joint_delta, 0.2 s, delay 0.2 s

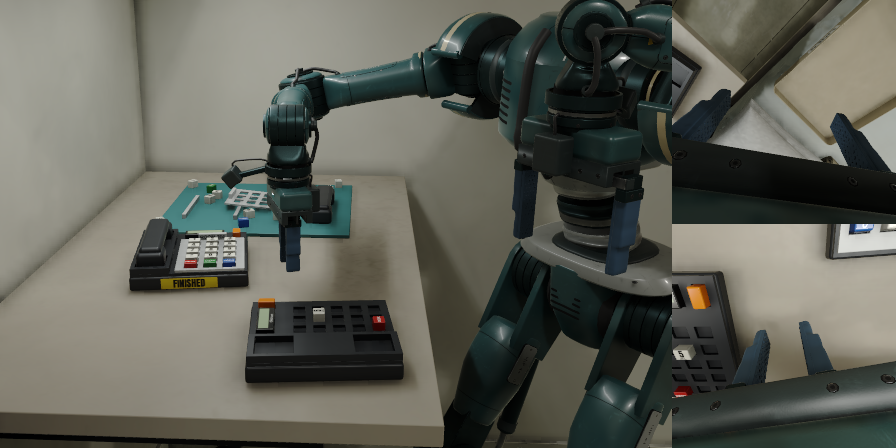R joints 73 44 -79 104 -102 91 75, 449 -180 69, 0 1 -100, -28 -96 -1, 34. L joints 123 66 -109 112 106 -96 45, 397 309 238, 0 0 -100, 0 100 0, 110. Torso joints 412. Base. Camera 980 802 497, -50 -80 -32, -85 53 1

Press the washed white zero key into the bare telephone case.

R479696515548525469203500
